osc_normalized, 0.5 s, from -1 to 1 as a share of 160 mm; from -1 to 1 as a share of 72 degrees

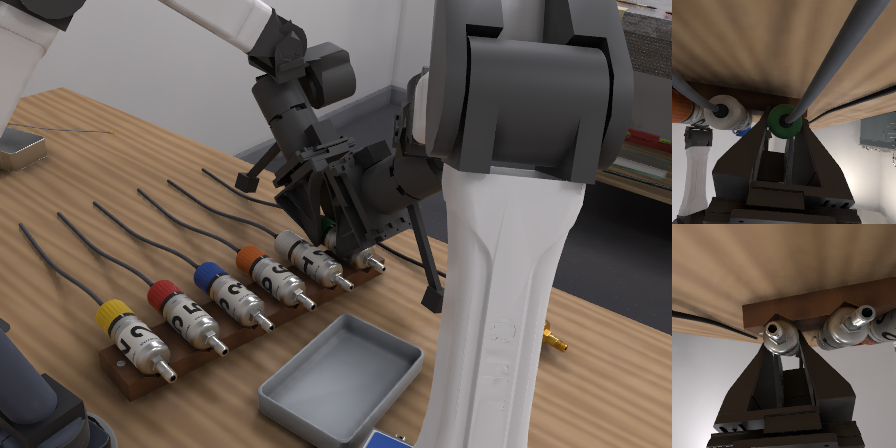R 410 -6 836, 16 71 -69, -98 20 -2, 31. L 420 44 830, -15 -72 -68, 97 -23 2, 31. Camera -172 -339 1267, 73 45 -51, 57 -82 8

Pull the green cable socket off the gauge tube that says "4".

[0.007, 0.023, 0.001, 0.017, 0.001, -0.015, 0.44, 0.011, 0.031, 0.006, 0.008, 0.014, 0.028, 0.44]
